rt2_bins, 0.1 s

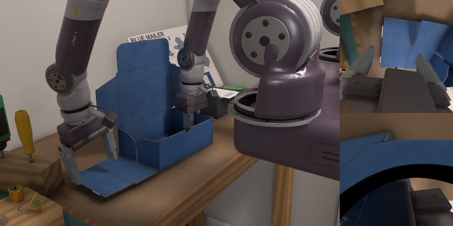R 451 -137 870, 0 5 -100, -5 -100 -5, 13. L 467 217 913, -1 -15 -99, -5 -99 15, 94. Base. Camera -138 663 1300, 60 -72 -35, -78 -63 -5

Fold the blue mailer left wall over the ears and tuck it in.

0 128 128 128 129 127 128 255 128 127 121 127 129 128 0 128 128 128
